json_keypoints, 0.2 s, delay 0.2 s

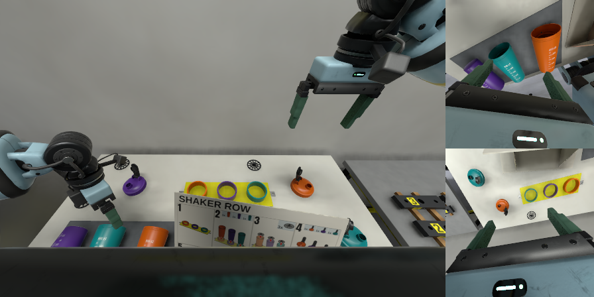R 374 -215 425, 0 0 -100, 0 100 0, 110. L 275 329 181, -25 0 -97, -58 -80 16, 106. Base. Camera 101 0 615, 71 0 -71, 0 -100 0
{"right": {"points": [373.9, -215.6, 545.0, 374.1, -280.1, 424.7, 374.0, -150.1, 425.2]}, "left": {"points": [304.9, 329.8, 297.2, 237.9, 279.0, 190.9, 311.2, 379.6, 171.3]}, "base": [0.0, 0.0, 0.000]}

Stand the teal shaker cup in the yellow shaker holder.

{"right": {"points": [374.3, -215.6, 544.6, 374.3, -280.1, 424.3, 374.2, -150.1, 424.8]}, "left": {"points": [269.4, 385.6, 228.0, 229.4, 323.3, 114.4, 235.3, 449.1, 113.3]}, "base": [-0.1, 0.1, 0.000]}
